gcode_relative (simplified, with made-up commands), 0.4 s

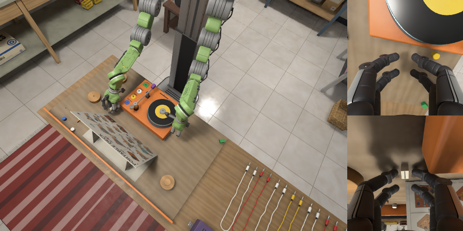R 694 -54 38, 42 -2 -91, 4 100 0, 26, tips 18 -21 147, 18 21 147, -18 20 147, -18 -21 147. L 548 369 104, 0 0 -100, -98 -19 0, 23, tips 19 19 146, 18 -19 146, -18 -19 146, -18 19 146. Base. Camera 931 517 1114, -39 -20 -90, -62 78 10

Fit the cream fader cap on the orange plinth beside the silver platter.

T1 G91 G1 X0.3 Y-0.2 Z-1.0 A0.0 B0.0 C0.0 S13.4
T1 M100 (thumb) 0.0 7.2 0.0
T1 M100 (index) 0.0 -6.7 0.0
T1 M100 (middle) 0.0 -7.6 0.1
T1 M100 (ring) 0.0 7.1 0.1
T2 G91 G1 X0.0 Y0.0 Z0.0 A0.0 B0.0 C0.0 S22.3
